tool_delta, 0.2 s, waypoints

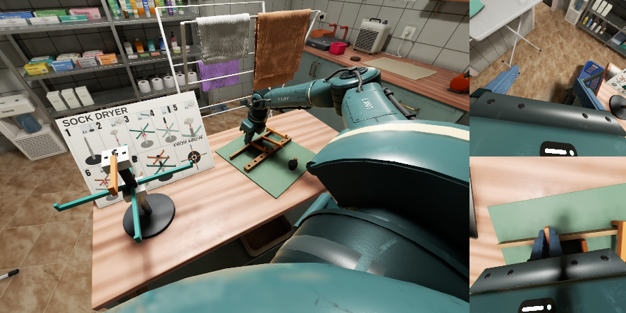R 57 509 642, -18 97 18, 67 -1 74, 8. L -560 226 -138, -62 63 46, 59 0 81, 110. Base. Head -43 44. Camera 554, 0 69 72, 100 0 0

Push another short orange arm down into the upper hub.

R505499481500500500492 B500500500
